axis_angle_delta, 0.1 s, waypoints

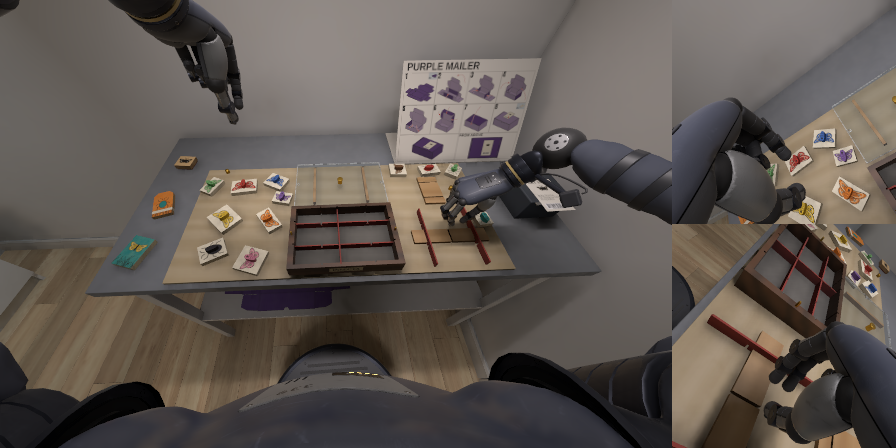R 440 -332 74, 0 2 -100, 3 100 2, 16, tips 16 31 124, 24 63 125, 6 63 125, -10 40 66, -21 40 59. L 481 129 348, 0 0 -100, -100 0 0, 14, tips 15 -26 124, 15 -66 126, 6 -44 74, -10 -40 66, -21 -39 60. Base. Camera 123 -5 524, 58 -4 -81, -6 -100 0

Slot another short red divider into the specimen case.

right position: -1.2 -5.8 -1.5; rotation: -0.89 0.07 0.45 1.1; gripper: 1.6; middle: 0.0 0.0 0.0; little: 0.0 0.0 0.0
left position: -0.1 0.0 0.0; gripper: 1.4; thumb: 0.0 0.0 0.0; index: 0.0 0.0 0.0; middle: 0.0 0.0 -0.1; ring: 0.0 0.1 0.0; little: 0.1 0.0 0.0
base: 0.0 0.0 0.0
